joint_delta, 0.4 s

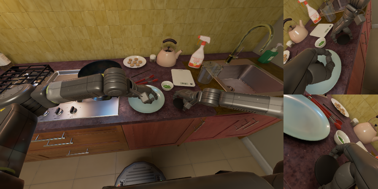R joints 87 73 -113 118 39 -35 51, 442 -293 34, 11 0 -99, 93 34 11, 79, tips 15 -3 124, 24 91 125, 6 92 125, -10 43 56, -22 42 51. L joints 79 26 -79 120 62 -69 51, 356 -62 161, -10 -12 -99, -69 73 -1, 0, tips 33 -78 95, 29 -110 122, 6 -40 64, -10 -38 59, -22 -38 54. Torso joints 379. Base. Head -6 48. Camera 71 -10 559, 66 -7 -75, -10 -99 0

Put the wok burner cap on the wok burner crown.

R539459493450625482420485t500516502i499492500m500493500r500500500l500500500 L516502506498515478504500t500499501i500501500m500500500r500501500l500501500 B500500500
